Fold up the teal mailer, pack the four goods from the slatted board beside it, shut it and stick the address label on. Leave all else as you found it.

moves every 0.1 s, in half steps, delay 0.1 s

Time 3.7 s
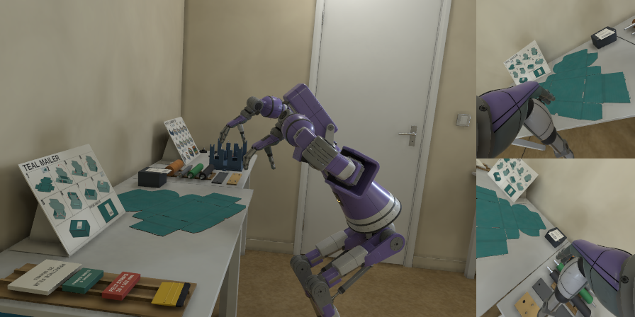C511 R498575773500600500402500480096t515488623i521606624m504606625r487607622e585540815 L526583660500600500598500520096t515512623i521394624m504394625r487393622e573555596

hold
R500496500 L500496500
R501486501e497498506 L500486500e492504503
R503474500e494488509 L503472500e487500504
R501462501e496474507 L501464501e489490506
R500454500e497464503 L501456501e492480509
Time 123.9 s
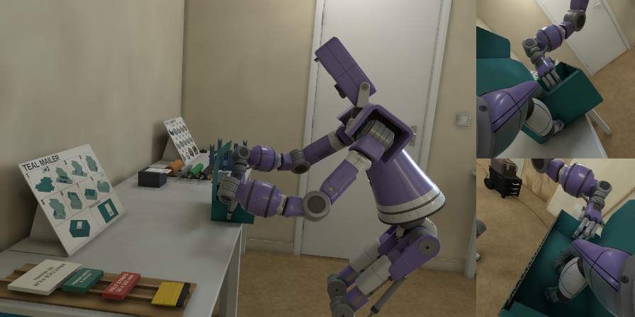C511 R508628671500600504491504401040t515519624i521575626m504574625r487575622e575586718 L498626627489593534496534406005t517464623i522444624m504443624r488442621e568596573

Ri500501501 L500494500488496538500t500487495
Ri500500501 L500496500486494537500t499489497i499508498r500503499
L500496500486494537500i499509498m501504499
L500498500485494536500
Ri500500501 L499498501484492537500m500505498e541520495
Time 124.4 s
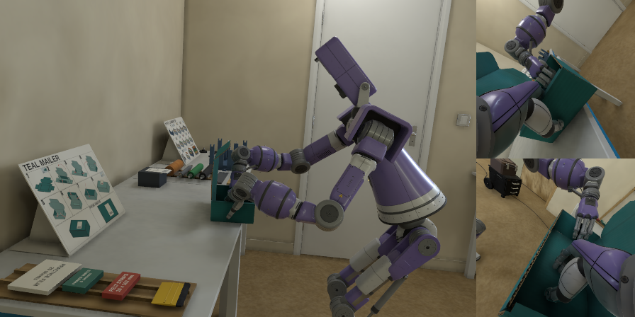C511 R508628671499600505491505401040t515519624i521575625m504574625r487575622e575586717 L498625627458588521492520402005t517463623i521443625m504442625r488441622e578602569

L497500500485492536500t498490497i499510497m500505498
Ri500499501 L497506500486494528500
L496514499488494519500r500503499
L496522499490494510500
L497530497493496504500
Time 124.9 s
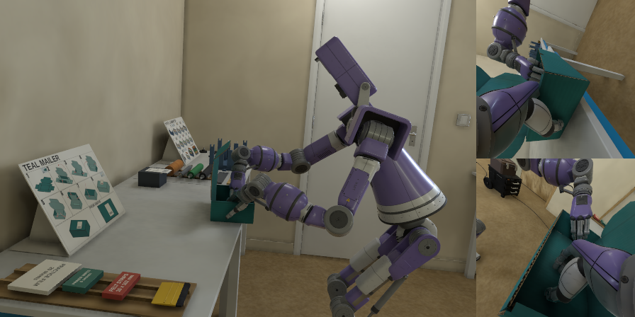C511 R508628671499600505490505401040t515519624i520575626m504574625r487575622e575586717 L497625627437577509494507400005t517463623i521444626m504442625r488442621e587606568

Ri501498501 L496530496
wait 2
Ri501498500
hold
Ri501498500
Lt501493497i500507497m500503499r500501500
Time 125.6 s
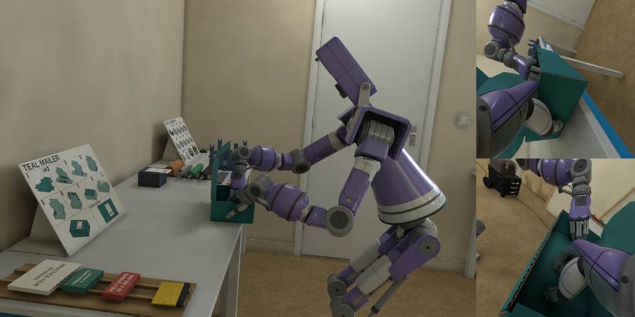C511 R508628671499600505490505401040t515519624i521575625m504574625r487575622e575586717 L498626627436577507495506400004t515463623i521444626m504443625r487442621e587606569

Ri501497500 L496528496496498501500t500498499i500502499m500501500
L496528496493496502500t500501500i500499500m500499500r500499500
L496528496493496502500i500499500m500499500r500499500
L494526494490494502500t500502501i500499500m500498500r500498500
L494526494489492503500t500503501i500499500m500498500r500498500
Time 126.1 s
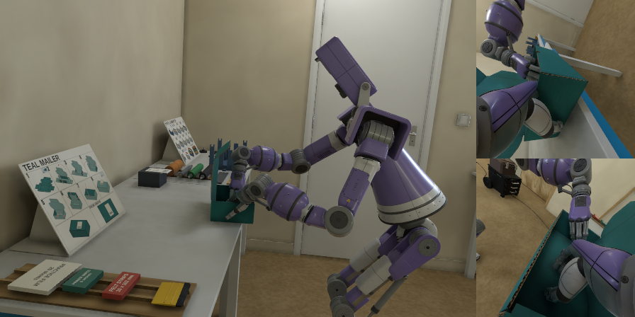C511 R508628671499600505490505401040t515519624i521575625m504574625r487575622e575586717 L497627627437577504497503400008t515464623i521441626m504440625r487440622e587607569

Ri501497501 L494526494487492504500t500506500i500494499m500495499r500494499
Ri501496501 L496526493487492504500t500511500i499487498m500489499r501493499
L497526494487492504500i499487499m500489500r500491500
Lt500506501i500494500m500495501r500495501
L496526496i501500501
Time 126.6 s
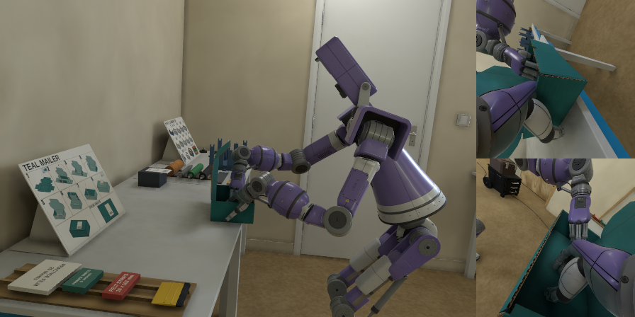C511 R508628671499600505490505401040t515519624i521575626m504574625r487575622e575586717 L497627626437578494504495400032t515475624i520427625m504428625r488430621e587607571

L496524496496500504500i501503500m500502500
Ri501496500 Li500502500
hold
hold
R503480506t500505500i500494500m500496500r500495500
R504434504508500497500
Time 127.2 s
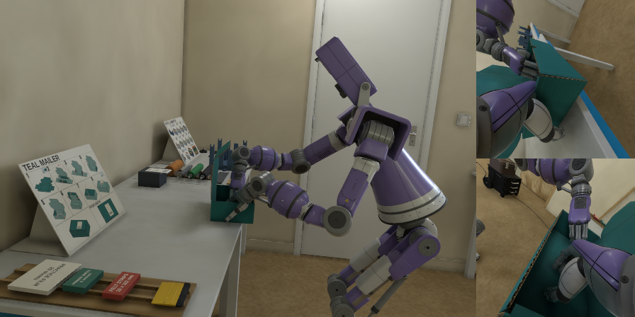C511 R508628671499600505490505401040t515519624i521575626m504574625r487575622e575586717 L497627625437578493505494400031t514476624i521430625m504430625r487429622e587607571

R499394499t500501500i500498500m500500501
R499394504501500499500t500507499i500495499m500498500
R492428534499498499500t500501500i500500499 L499522496
R487460568496494499500t500505499i500498499
R484488588494490500500t500498500i500502500
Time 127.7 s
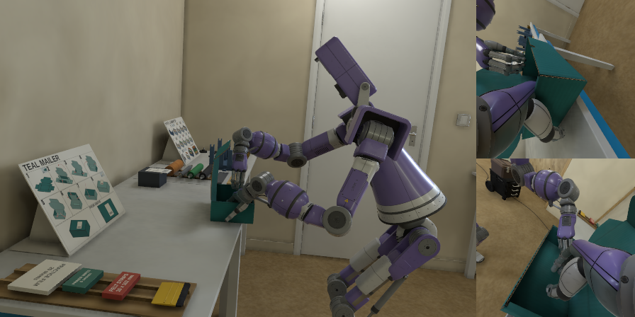C511 R508607675500600507490507401027t515526624i521567625m504570625r487570622e571579721 L497627625437578493505494400031t514476624i521430625m504430625r487429622e587607571

R483500589494490500500
R488518567496492499500i500502501
R492530540
R495536517
R496534504
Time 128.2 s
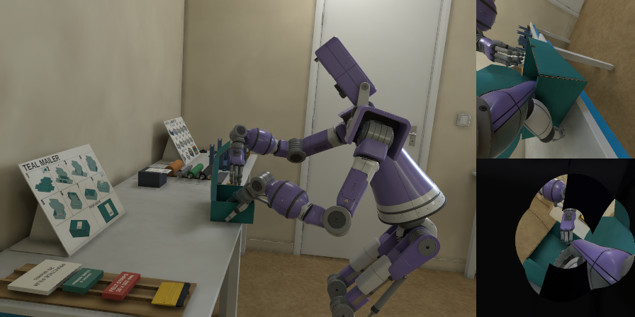C511 R506608693500600503498503400029t515525624i521569626m504569625r487570622e572575727 L497627626437578493505494400031t514476624i521430625m504430625r487429622e587607571

R499526499m500500501
R499524501
hold
R499522504503500497500m500503504
Rm500504505
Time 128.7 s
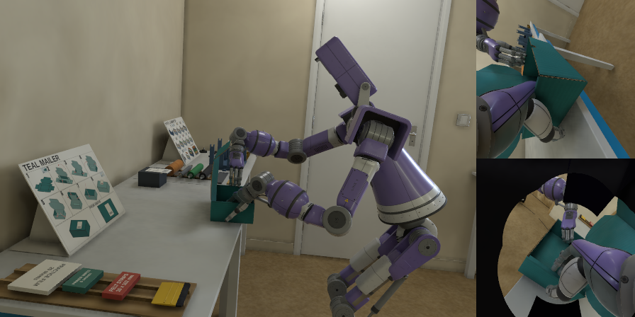C511 R505610693499600501498501400028t515524624i521570626m504567622r487570622e573576727 L497627626437578492505494400031t514476624i521430625m504430625r487429622e587607572

Rm500505505
Rm500506505
Rm499507506
R499520504 Lr500501500
R499508504m499508506 L497508497503506506500i500501500m500501500
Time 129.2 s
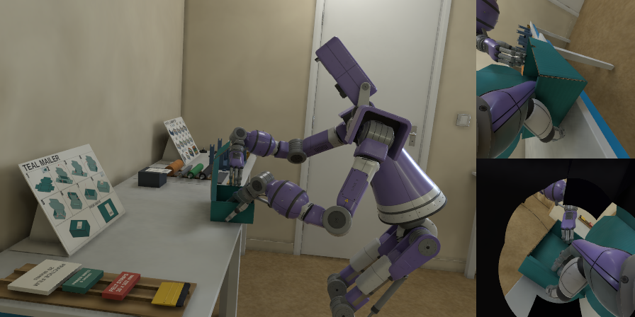C511 R505610693499600501498501400028t515524624i521570626m504567623r487570622e573576726 L497627626438578492505494400031t514476624i521430625m504430625r487429622e587607572

R499496501 L496492499509512503500
R493494490494502497500m499508504 L496480499511512497500
R491494477484500499500m500504501 L500472500510510487500
R493506479486500500500m500497497 L504474501508506477500
R496522487492500500500m501495496 L504476501507502470500e462482510
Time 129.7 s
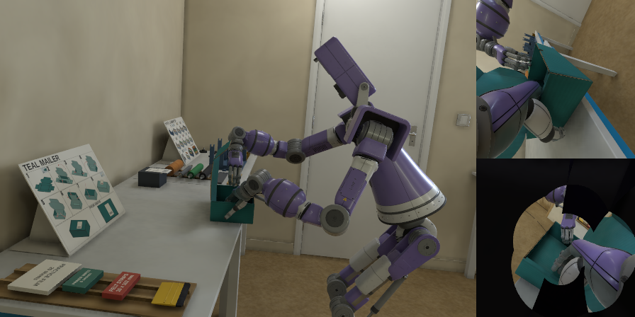C511 R504609691500600496498496400032t515524624i521569626m503575629r487570622e572576726 L497624626441581501498500400030t515476624i521431625m504431625r487430622e584605569

R499522496 L504480501504502467500e461482515
Rm500498499 L504480501505502466500
R500502500 L506480500505502466500
L506482500504502467500
L506482500504502467500
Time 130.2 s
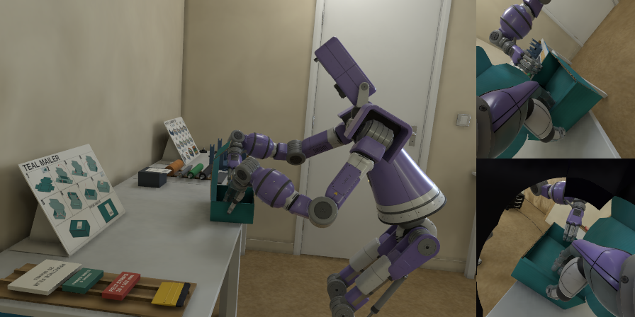C511 R504612689500600493498493400030t515524624i521569626m504570625r487570622e572577724 L499618626467594507497506400030t515476624i521431625m504431625r487430622e573600572

L504482501505502466500
L504482501504500465500
L504484501504500467500
L503488500503502480500
hold
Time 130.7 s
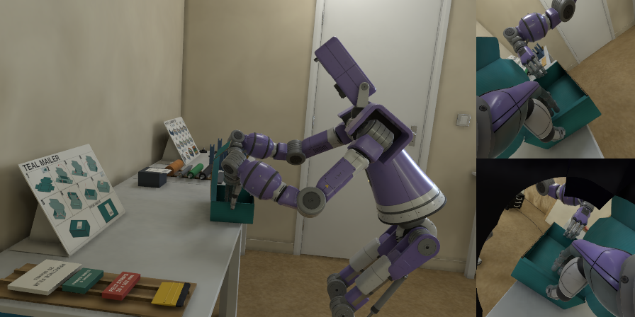C511 R504612689500600493498493400030t515524624i521569626m504569625r487570622e572577724 L502614627497599510498510401030t515476624i521431625m504431625r487430622e564593576

hold
hold
hold
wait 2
L503500500
hold
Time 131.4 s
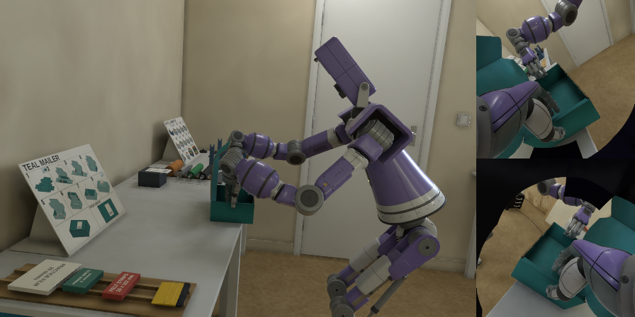C511 R504612689500600493498493400030t515524624i521569626m504569625r487570622e572577724 L502613627500599511497511401030t515476624i521431625m504431625r487430622e563592576

hold
hold
R500510500t500504501i500494500m500495500r500495500 L500508500t500495500i500505500m500505500r500506500
R501520501 L500516500
R503526500500502500500t500504500i500494500m500495500r500495500 L500518500t500495500i500505500m500505500r500506500
R501522501t500506500i500494500m500495500r500495500 L500516500t500495500i500505500m500505500r500506500
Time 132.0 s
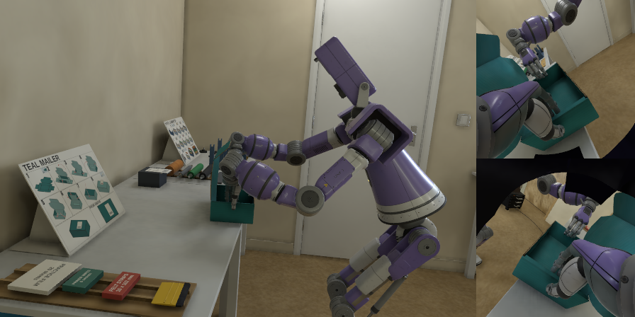C511 R504614689500600493498493400022t515528625i521564626m504565625r487565622e572578724 L502615627500599510498510401022t515472624i521435625m504435625r487436622e563593576

R500512500i500494500m500495500r500495500 L500510500t500496500i500505500m500505500r500506500
R500504500t500505500i500493500m500494500r500495500 Lt500495500i500505500m500505500r500506500
Rt500506500i500493500m500494500r500495500 Lt500495500i500505500m500505500r500506500
Rt500506500m500494500r500495500 Lt500495500i500505500m500505500r500506499
Rt500502500i500497499m500499500r500494500 Lt500499500i500506500m500505500r500501499
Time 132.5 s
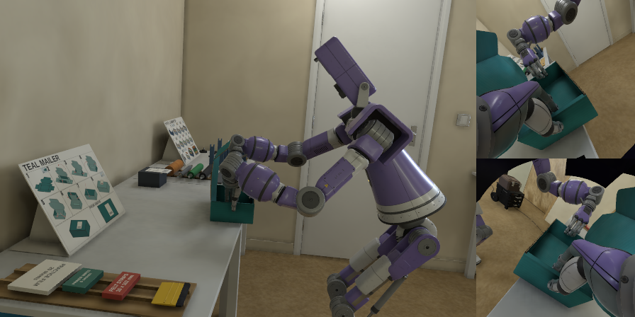C511 R504617689500600493497493400007t515535625i521557627m504557626r487558622e573579724 L502617627500599511497511401008t515466625i521442626m504442625r487443623e564593576

R500502503t500506497i499493497m500498498r500498499 L497500500500502500500t500498499i500502499m500501499r500503499
R507502510500506500500t501512495i499491496m501497497r501497499 L492502509500506500500t501492497i500503498m500501498r501503499
R513502518500512500500t501516494i499489496m501495497r501497499 L485502516500512500500t501486495i500506497m500503498
R514500522500516500500t501515495m500496498r501498499 L482500521500514500500t502484495i499508497m500504498r501504499
R514500520500514500500r500497499 L483500520500514500500r500504498
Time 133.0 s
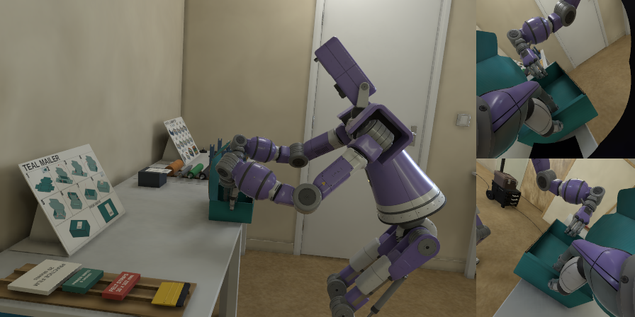C511 R506617691499600493492493401005t515536624i521555626m504556625r488556622e575581726 L500617629501599511491511401005t515464624i521444625m504443625r488444622e561591578

R510500513500510500500 L490500513
Rr500498499
hold
hold
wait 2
B501502500
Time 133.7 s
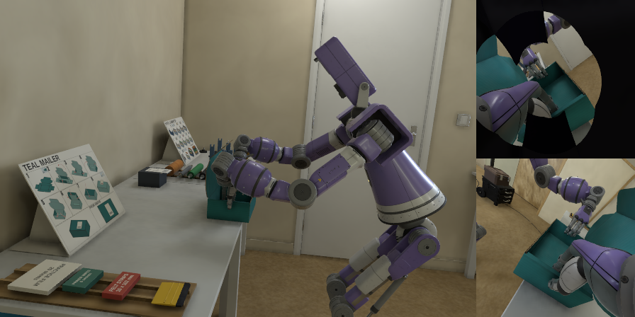C511 R507617693499600493486493401005t515536624i521555626m504556625r487556622e579583729 L499617631501599511486511402005t515464624i520444625m503443625r487443622e558589581

B504505500
B506509500
L497500497 B508513500
B511516501
B513519501
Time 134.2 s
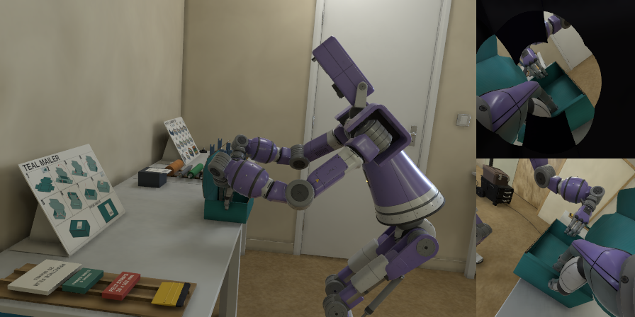C511 R504617689499600493486492401005t515536624i521555626m504556625r487556622e576583726 L495617628501599511486511402005t515464624i520444625m503443625r487443622e555589578

B515522501
B517526500
B519528500
Rt502514495m501497499 Lt501486495i500508497 B520530501
R499500501 B522533501
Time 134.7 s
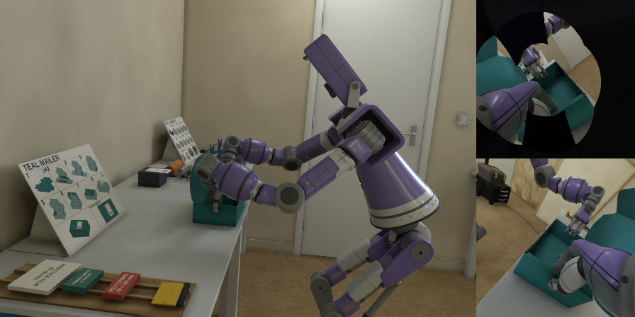C511 R493617677499600493486492401005t515536624i521555626m504556625r487556622e566583715 L485617616501599511486511401005t515464624i520444625m503443625r487443622e546588567

B523535501
B524536501
B525538501
B526539501
B526540501
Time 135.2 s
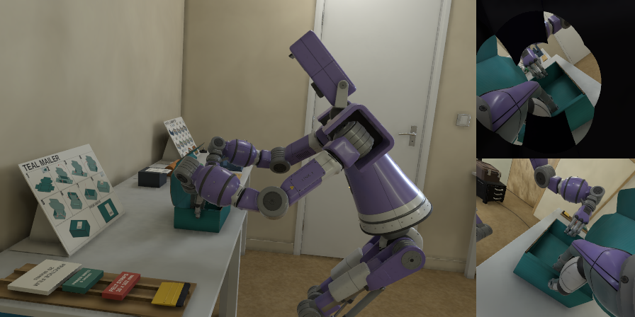C511 R478617660499600493487492401005t515536624i521555626m504556625r487556622e551583698 L470617598501599511487511401005t515464624i521444625m503443625r487443622e531588550

B526540501
B527540501
B527540501
B526539501
B525538501
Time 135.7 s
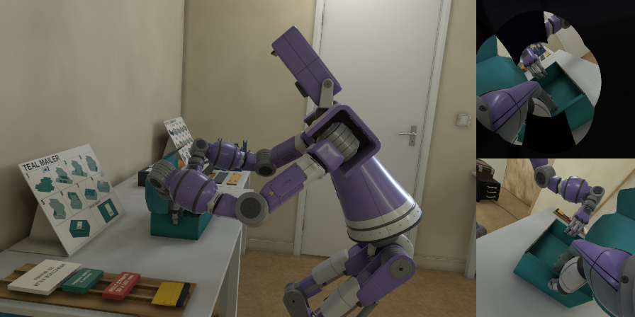C511 R461617640499600493487493401005t515536624i521555626m504556625r487556622e534583678 L453617578501599511487511401005t515464624i521444625m503443625r487443622e515588530

B524536501
B523535501
B522533501
B520531501
B519528501
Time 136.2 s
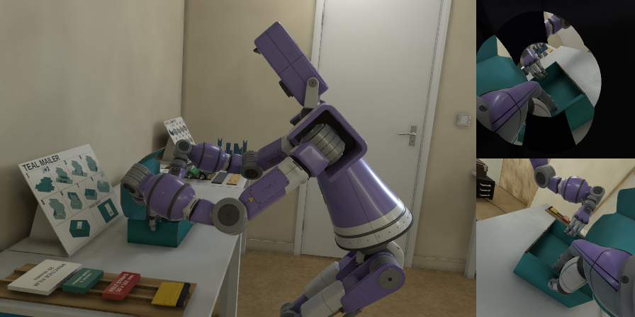C511 R446617623499600493487493401005t515536624i521555626m504556625r487556622e519582661 L438617561501599511488511401005t515464624i521444625m503443625r487443622e500588513

B517525501
B515523501
Rr501497498 B513519500
B510515500
B508512500
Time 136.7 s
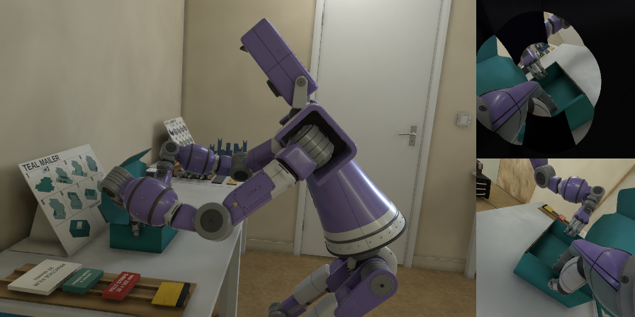C511 R436617611499600493488493401005t515536624i521555626m504556625r488556621e508582649 L429617549501599511488511401005t515464624i521444625m503443625r487443622e490588501

B506509500
Rr500498499 B503505500
hold
hold
hold
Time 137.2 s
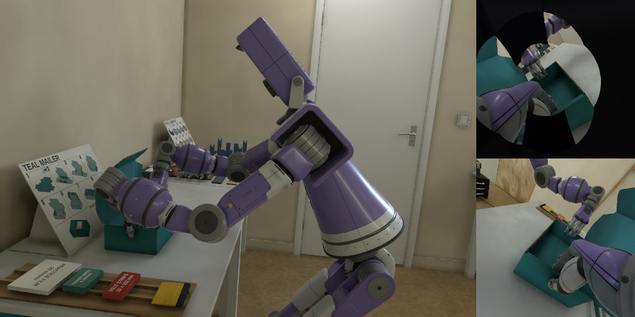C511 R434617608499600493488493401005t515536624i521555626m504556625r488557621e505582645 L426617546501599511488511401005t515464624i521444625m503443625r487443622e487588497

hold
Rt502512496i499491497m500498499r500498499 Lt500489497i500507498r501504499
Rt501505499i500496499m500499500r500499500 Lt500495499i500503499m500502500r500501499
Rt500499500i500501500m500501500r500501500 Lt500501500i500499500m500499500r500499500
R500500500t500499500r500501500 L500500500
Rt500498500i500502500m500502500r500502500 Lt500501500i500498500m500498500r500498500
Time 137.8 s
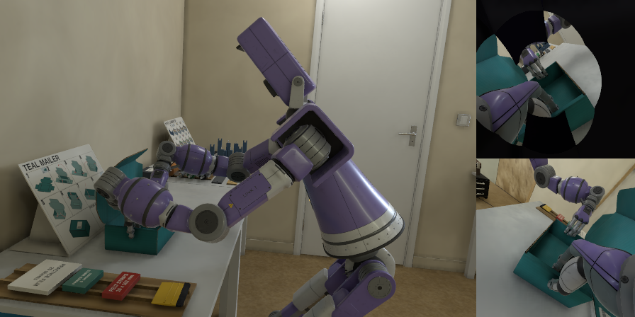C511 R434617609499600493488493401007t515535624i521557626m504558626r488558621e505582645 L426617547501599511488511401008t514465625i521443626m503442625r487442622e487588497

Rt500498500i500502500m500502500r500502500 Lt500502500i500498500m500498500r500498500
Rt500496500i500505500m500504500r500505500 Lt500504500i500495500m500495500r500495500
Rt500492500i500510499m500508500r500509500 Lt500508500i500492500m500492500r500491499
Rt500494500i500508499r500507500 Li500493500
Rm500505500
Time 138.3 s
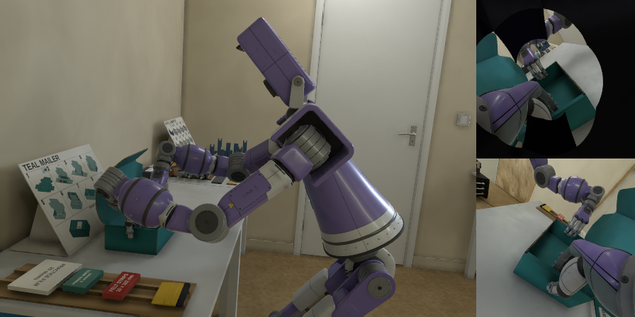C511 R434617609499600493488493401021t515528624i521565626m504564625r487565621e505583645 L426617546501599511488511401021t514471625i521436625m503435625r487435622e487589497

Lt501501500m501499500r501499500
hold
L500498500
R499484501497500500500 L500484500
R497466503 L497464500
R500450503497498500500 L500448500
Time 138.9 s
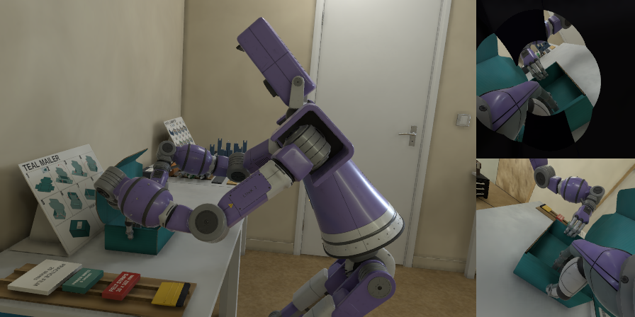C511 R434616609499600492488492401026t515526624i521568625m504567625r487567621e505582645 L426616547501599511488511401025t515474624i521433626m504433625r488432621e487588497

R507442501497498500500 L506438497499498499500
R521442518497500500500 L513446484496488499500
R533450538 L517464469493478499500
R527470535 L518482459492470500500
R512488517 L516492457492470500500
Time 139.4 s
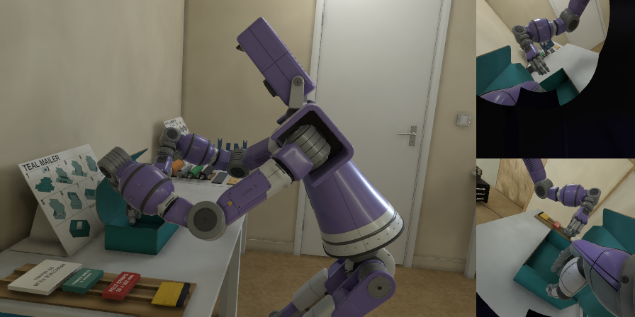C511 R438602613498599490488490401026t515526624i521568625m504568625r487567621e506579650 L428603543501600508496508400025t515474624i521433626m504433625r488432621e486586494

L512498456491470497500
L511498457491470497500
L510498473493478499500
L506500489
hold
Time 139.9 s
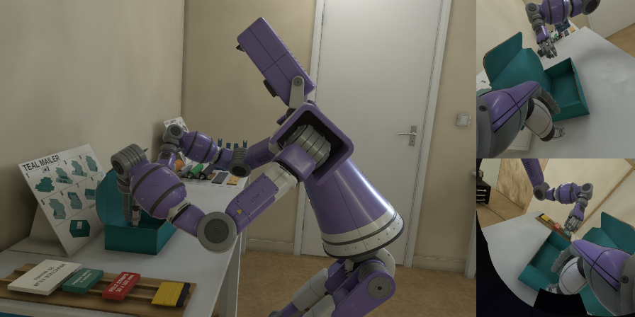C511 R439600615499599490488490401026t515526624i521568625m504568625r487567621e507579652 L432601532500600500522500403025t515474624i521433626m504433625r488432621e492590486

hold
hold
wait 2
R503500500
hold
L501498501
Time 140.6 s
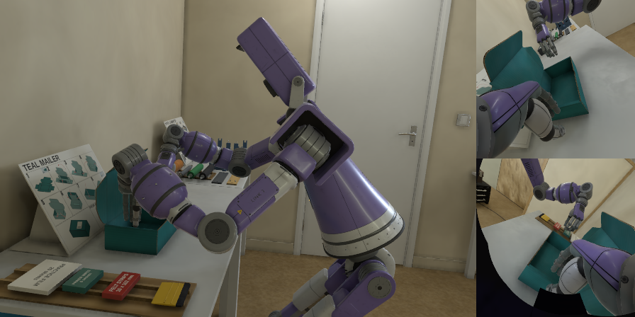C511 R439600615499599490488490401026t515526624i521568625m504568625r487567621e507579652 L432601532500600500523500403025t515474624i521433626m504433625r488432621e492590486

hold
hold
Lt500501500i500498500m500499500
Lt500512502i500484500m500492501r500497501
Lt498533499i500464496m499475499r499485501
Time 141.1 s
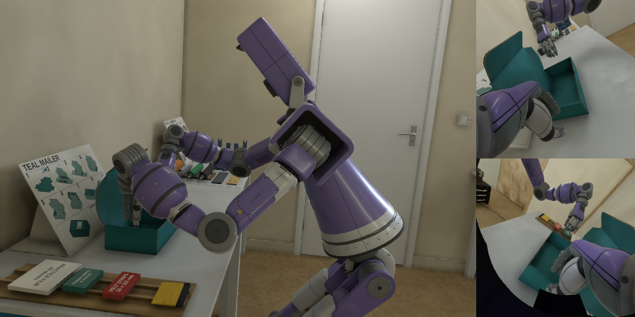C511 R440600615499599490488490401026t515526624i521568625m504568625r487567621e507579652 L432601532500600500523500403027t515474625i521431626m504432625r488432621e492590486

Lt499549490i500451487m500457493r499463497
Lt499547482i500458484m500449483r500448486
Lt499530484i500474487r501455482
Lt501514489i500488492
Lm500494496
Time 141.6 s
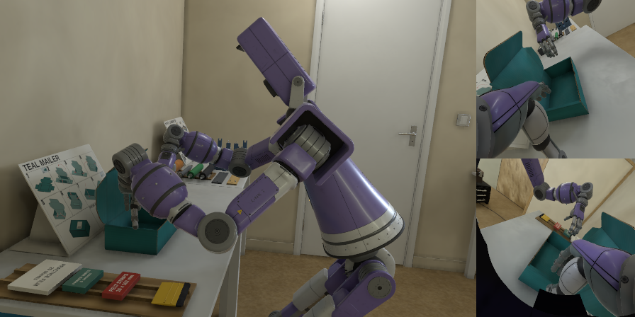C511 R440600615499599490488490401026t515526624i521568625m504568625r487567621e507579652 L432601532500600500523500403096t514532611i521373610m504374611r488374608e492590486

Lm500497498
R499498504497504497500 L498500493500494500500t501495505i500506505m500504504r500505504
R497494511490516493500 L495500476501480501500t500488510i500512510m500510509r500511509
R496492518486526489500 L494500460501468501500t500488509i500512510m500512510r500512510
R495492520484530487500 L495500456500462500500t500491506i500505504m500505504r500507505
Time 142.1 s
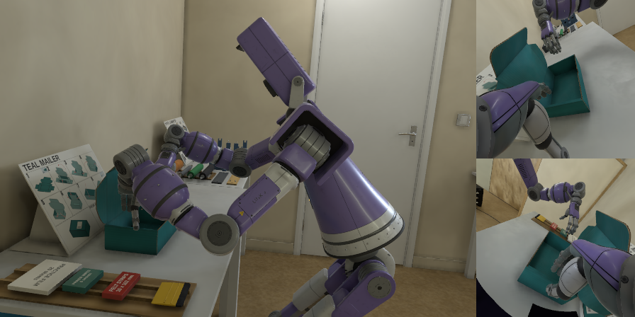C511 R439600616501599485480486403026t515526624i521568625m504568625r487567621e508579652 L431601529500600500532500405096t515528614i521379615m504377615r488377611e494591484

R495490520484532487500 L494500458500462500500t500495503i500505503m500505504r500505503
R495490523483532486500 L490502456500462500500t500503499m500501500
R496490521484530487500 L485502458500462500500t500509494i500502501m500502501r500500501
R496492521484530487500 L480504458500462500500t500502498m500502500r500501501
R496492521484530487500 L470506459500462503500t500496502m500502501
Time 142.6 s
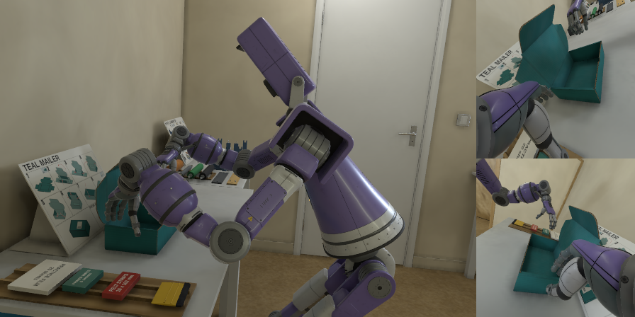C511 R438597621506595470452476416026t515526624i521568625m504568625r487567621e512581655 L428601518500600501563501422096t515528614i521385619m504383619r488383616e500593479

R496492521484530487500 L457510461499462501500t500496502m500501501e499502507
R496492521483532486500 L442514463500462500500t500497502
R496492521481530488500 L423518467500464500500t500498501i500501501
R496492521483530486500 L409524470500462503500t500494502i500504502m500503501
R496492521484530487500 L403526470500462503500t500500499i500501500m500501500
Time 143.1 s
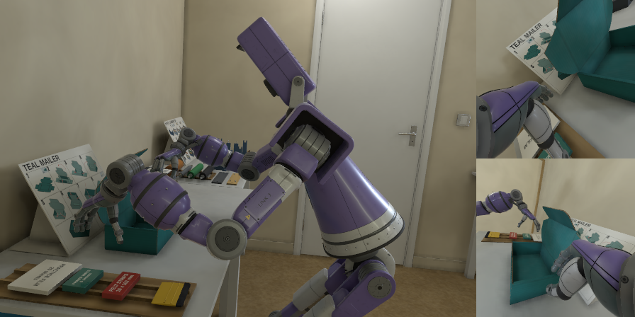C511 R437594626506588453428472437026t515526624i521568625m504568625r487567621e518583658 L413605508500600501586501449096t515522618i521385619m504385620r488384616e497592481

R497492520484530487500 L403524470499464501500t500501500m500499500
R497494520484530487500 L403524470499464501500t501502500i500498499
R497492520484530487500 L412530467500466503500m500499500
R497492520484530487500 L433540457500474503500t500500499
R499492521484532487500 L456542457497484503500t499500500
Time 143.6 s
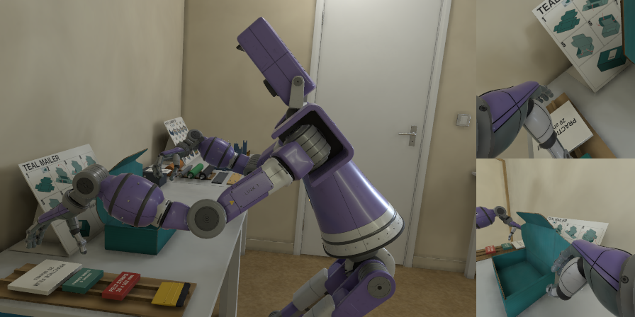C511 R436592631501580440410474464026t515526624i521568625m504568625r487567621e524586660 L389613500499600501598501478096t516521618i521385619m504384620r488384616e485583489

R497492520483532486500 L480526472
R497492520481530488500
R497492520483530489500
R500492520484530487500 L499500501
R499492518484530487500
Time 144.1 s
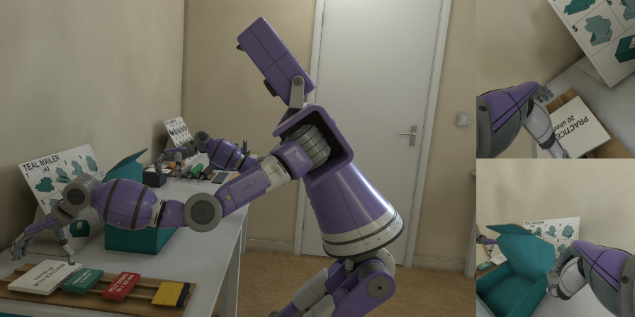C511 R435589636491570429402482495026t515526624i521568625m504568625r487567621e531588661 L385617495498600500599502483096t515522618i521385619m504384620r488384616e482579490

R499492518484530487500
R499492518484530487500
R499492518483530486500
R499492518483532486500
R499494516486526489500
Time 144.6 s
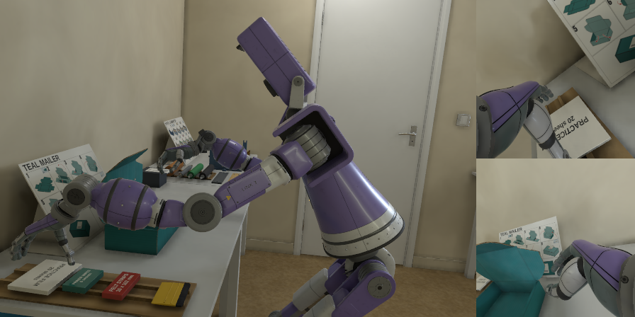C511 R435587641478560423403495524026t515526624i521568625m504568625r487567621e537590663 L384617495498600500599502483096t515522618i521385619m504384620r488384616e482579490

R500496508494514494500
R500500503499504499500
hold
hold
L499526496501498501500
